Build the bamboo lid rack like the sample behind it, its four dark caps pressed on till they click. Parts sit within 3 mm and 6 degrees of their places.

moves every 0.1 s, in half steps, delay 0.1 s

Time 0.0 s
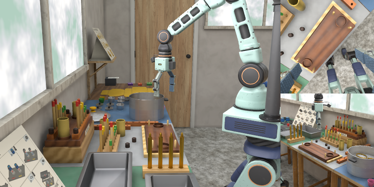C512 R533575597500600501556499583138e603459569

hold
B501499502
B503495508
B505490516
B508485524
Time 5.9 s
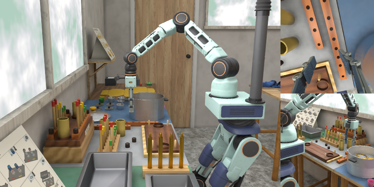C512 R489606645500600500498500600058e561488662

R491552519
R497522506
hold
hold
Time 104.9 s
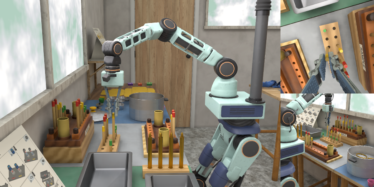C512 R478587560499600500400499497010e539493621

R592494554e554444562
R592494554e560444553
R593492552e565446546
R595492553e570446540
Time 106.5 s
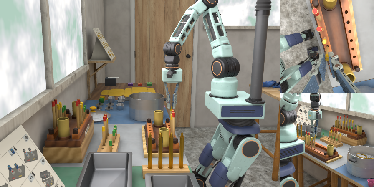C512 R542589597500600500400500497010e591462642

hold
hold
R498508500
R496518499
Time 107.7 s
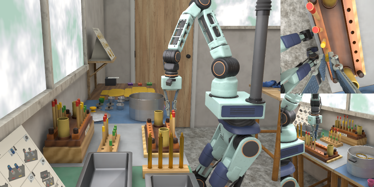C512 R541598596500600500400500497011e582464640

R500508502500500500515
hold
hold
hold
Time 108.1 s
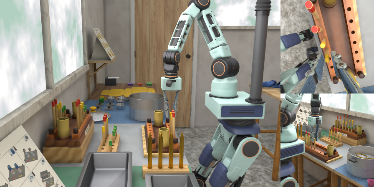C512 R541600596500600500400500497026e581464640

hold
hold
R498454500
R493414493
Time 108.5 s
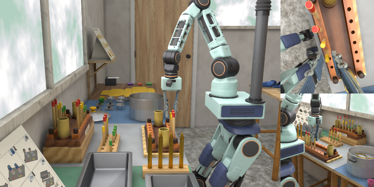C512 R541596596500600500400500497026e585463640

R468430472
R436468449
R416494433
R417506429e395542486
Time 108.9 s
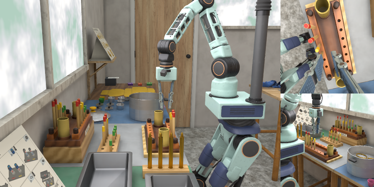C512 R532586589500600500400500497026e585462638

R417510429e397548483
R414512431500500502503e407548472
R414510431e415550465
R417510429
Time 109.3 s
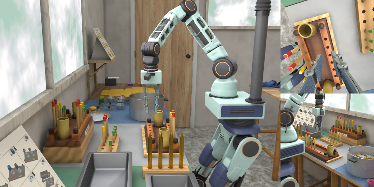C512 R514589574501600500400501497027e562472634

R414510431
R414510431
R414510431
R416510431500498502500
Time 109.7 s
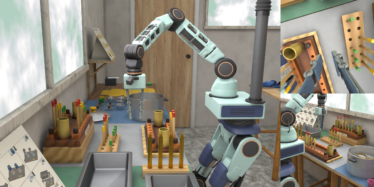C512 R495591559501600500400501497029e546485624

R414508431
R416514431
R431536442
R447556454
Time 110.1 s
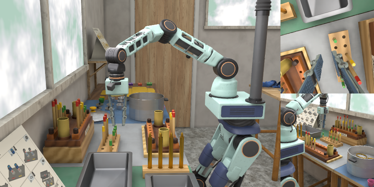C512 R477594544501600501400501497029e535499609

R468542476e482546477
hold
R498496502
hold
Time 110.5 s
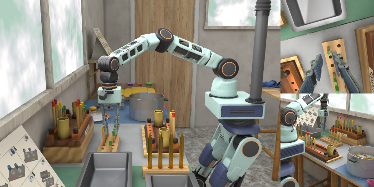C512 R472601540500600501400500497029e530510602

R498504498
R494522499
R492542499
R494550499
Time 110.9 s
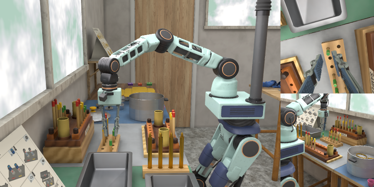C512 R471604540500600500400500497029e530511601

R498546500
R500528502
hold
hold
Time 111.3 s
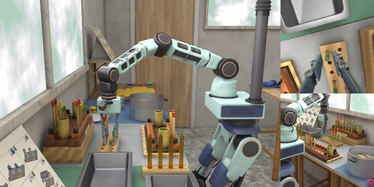C512 R471612540500600500400500497029e528515600

R500500500500500500471
hold
hold
hold
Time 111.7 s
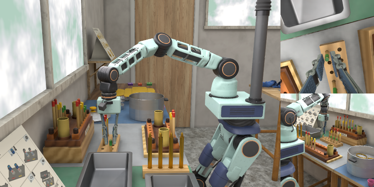C512 R471612540500600500400500497015e528515600

hold
hold
hold
hold
R500470500
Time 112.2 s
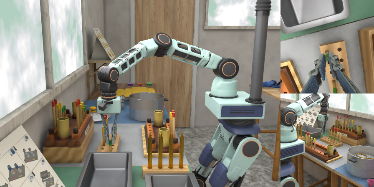C512 R471612540500600500400500497010e528515600

R504440503
R516422513
R532426528e523440542
R551444549e528434564
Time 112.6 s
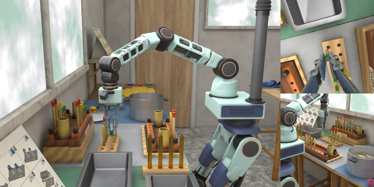C512 R473600542499600500400499496010e531508602

R570468567
R579480574
R579480574500502498500
R579482574
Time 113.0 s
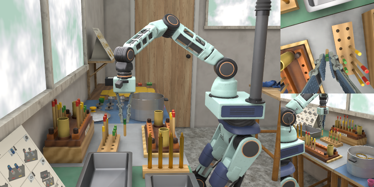C512 R488592556499600500400499496010e539493617

R579482572
R579482572e566448556
R579480574e570450552
R577482572
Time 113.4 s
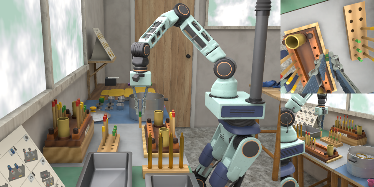C512 R505588571498600500400498497010e553479630

R579482572
R579480572
R575480572
R568482564
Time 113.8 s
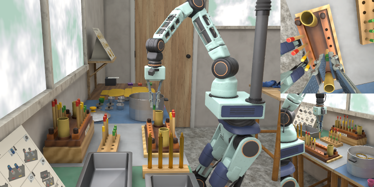C512 R522584587498600500400498497010e573467638

R561486557
R558496554
R559520557
R552546549
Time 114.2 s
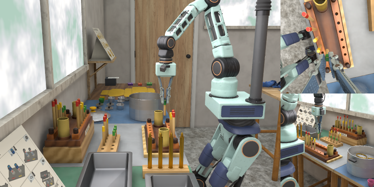C512 R537584602499600500400499497010e596460639

R531572530e475512516
R510580510500502500500e436522518
R502552502
hold
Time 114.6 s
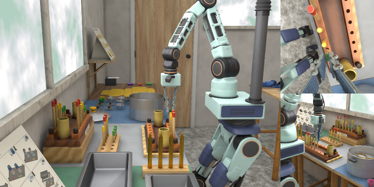C512 R541598605500600500400500497010e590462642

hold
hold
R498500500
hold
